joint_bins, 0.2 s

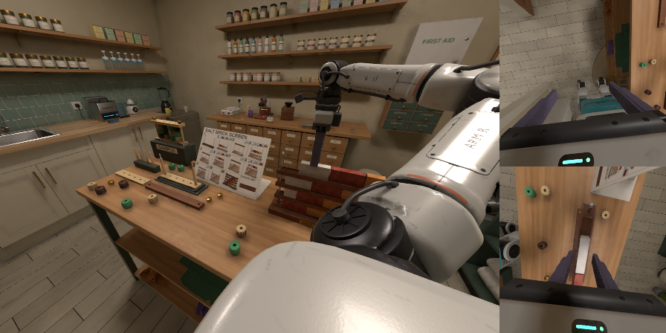R joints 50 135 -52 93 -63 95 -32, 143 -644 272, 0 0 -100, 1 -100 0, 47. L joints 162 10 -126 68 -21 108 -135, 361 85 493, 0 0 -100, 0 -100 0, 128. Torso joints 389. Base. Head -63 29. Camera 109 -81 526, 40 -78 -48, -89 -45 0

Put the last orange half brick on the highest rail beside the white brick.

129 129 127 129 128 128 128 93 128 128 128 128 128 128 128 255 128 142 128 128 128 128
